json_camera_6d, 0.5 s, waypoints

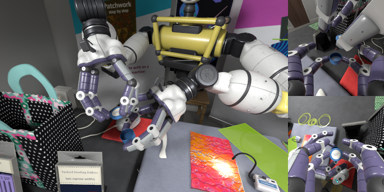R -93 47 467, 23 97 -3, -97 23 12, 44, tips 29 -35 235, 29 35 234, -29 37 235, -29 -38 235. L -64 121 512, -82 56 -8, -39 -46 80, 155, tips 29 91 234, 29 -90 234, -29 -37 231, -29 35 231. Camera 499, 2 -87 -49
{"right": {"position": [-0.093, 0.047, 0.467], "rotation": [-0.120, 0.000, -0.993, -0.967, 0.228, 0.117], "gripper": 0.044, "thumb": [0.029, -0.035, 0.235], "index": [0.029, 0.035, 0.234], "middle": [-0.029, 0.037, 0.235], "ring": [-0.029, -0.038, 0.235]}, "left": {"position": [-0.064, 0.121, 0.512], "rotation": [-0.414, -0.686, -0.598, -0.393, -0.458, 0.797], "gripper": 0.155, "thumb": [0.029, 0.091, 0.234], "index": [0.029, -0.090, 0.234], "middle": [-0.029, -0.037, 0.231], "ring": [-0.029, 0.035, 0.231]}}

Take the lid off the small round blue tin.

{"right": {"position": [-0.179, 0.012, 0.536], "rotation": [-0.176, -0.082, -0.981, -0.984, -0.006, 0.177], "gripper": 0.044, "thumb": [0.029, -0.034, 0.234], "index": [0.029, 0.034, 0.235], "middle": [-0.029, -0.011, 0.215], "ring": [-0.029, 0.010, 0.215]}, "left": {"position": [-0.110, 0.182, 0.514], "rotation": [-0.395, -0.635, -0.663, -0.548, -0.416, 0.726], "gripper": 0.155, "thumb": [0.029, 0.090, 0.234], "index": [0.029, -0.091, 0.234], "middle": [-0.029, -0.026, 0.228], "ring": [-0.029, 0.025, 0.228]}}
